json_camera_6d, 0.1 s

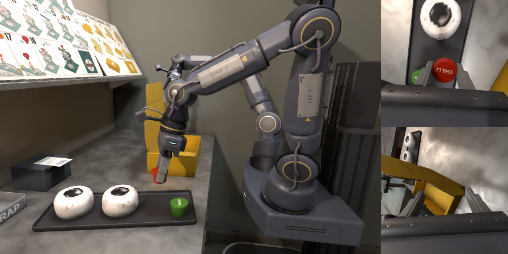R -113 -136 1060, -24 86 -45, -38 34 86, 80. L -84 126 620, -28 94 18, -20 -24 95, 44. Base. Camera 365, 3 -97 -24
{"right": {"position": [-0.113, -0.136, 1.060], "rotation": [-0.895, -0.374, -0.242, -0.375, 0.343, 0.861], "gripper": 0.080}, "left": {"position": [-0.084, 0.126, 0.620], "rotation": [-0.940, -0.226, -0.256, -0.202, -0.238, 0.950], "gripper": 0.044}, "base": [0.000, 0.000, 0.000]}

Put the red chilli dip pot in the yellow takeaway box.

{"right": {"position": [-0.112, -0.136, 1.060], "rotation": [-0.895, -0.374, -0.241, -0.375, 0.343, 0.861], "gripper": 0.080}, "left": {"position": [-0.070, 0.095, 0.651], "rotation": [-0.959, -0.283, -0.023, 0.046, -0.237, 0.970], "gripper": 0.042}, "base": [0.000, 0.000, 0.000]}
